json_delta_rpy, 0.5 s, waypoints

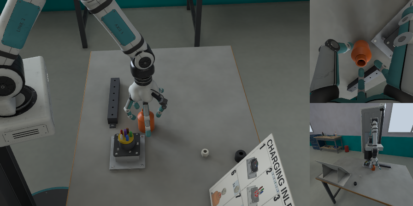R 472 15 79, 0 0 -100, -88 47 0, 75, tips 0 -46 147, 113 -36 129, 27 37 147, -27 37 147, -112 -36 130. Base. Camera 262 -932 1035, 18 70 -69, 96 -28 -3

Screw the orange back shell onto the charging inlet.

{"arm": {"position": {"x": 0.1, "y": -0.1, "z": -27.5}, "rotation": {"roll": 0.0, "pitch": -0.2, "yaw": 0.0}, "thumb": {"thumb_x": 0.0, "thumb_y": 0.2, "thumb_z": 0.0}, "index": {"index_x": 0.3, "index_y": -0.5, "index_z": -0.3}, "middle": {"middle_x": 0.0, "middle_y": 0.1, "middle_z": -0.1}, "ring": {"ring_x": 0.4, "ring_y": 0.1, "ring_z": -0.1}, "little": {"little_x": -1.3, "little_y": -0.3, "little_z": -1.5}}, "base": {"forward": 0.0, "left": 0.1, "turn_left": 0.0}}
